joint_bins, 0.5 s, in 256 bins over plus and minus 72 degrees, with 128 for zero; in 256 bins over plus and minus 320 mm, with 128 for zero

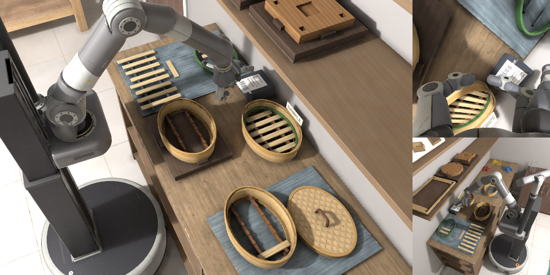R joints 10 32 13 103 -5 36 -47, 669 38 930, 24 15 -96, 79 54 28, 23, tips 0 -25 158, 30 124 157, 0 22 160, -30 124 157. Torso joints 752. Base. Camera 148 -1014 2134, 23 57 -79, 93 -37 0

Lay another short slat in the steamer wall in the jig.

110 148 137 98 108 151 106 38 128 128 128 128 128 128 128 128 128 128 128 128 128 128 128 128
